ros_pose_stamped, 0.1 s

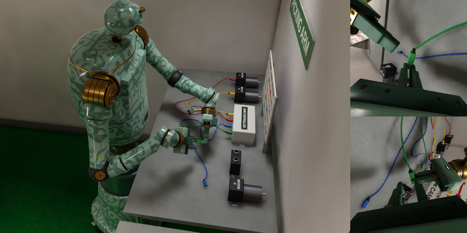R 391 -89 931, 48 61 -63, 0 72 70, 30. L 438 -43 907, 1 -71 -70, -2 70 -71, 7. Base. Camera 521 -1164 1932, -15 77 -62, 98 19 -1
right_pose: {position: {x: 0.3910, y: -0.0892, z: 0.9313}, orientation: {x: 0.094, y: 0.898, z: 0.364, w: 0.229}}
right_gripper: {position: 0.0298}
left_pose: {position: {x: 0.4377, y: -0.0426, z: 0.9069}, orientation: {x: -0.010, y: 0.923, z: -0.385, w: 0.002}}
left_gripper: {position: 0.0068}
base: {forward: 0.0000, left: 0.0000, turn_left: 0.000}

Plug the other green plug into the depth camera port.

right_pose: {position: {x: 0.3982, y: -0.0751, z: 0.9269}, orientation: {x: 0.104, y: 0.898, z: 0.362, w: 0.228}}
left_pose: {position: {x: 0.4378, y: -0.0424, z: 0.9067}, orientation: {x: -0.010, y: 0.923, z: -0.385, w: 0.002}}
left_gripper: {position: 0.0000}
base: {forward: 0.0000, left: -0.0001, turn_left: 0.000}
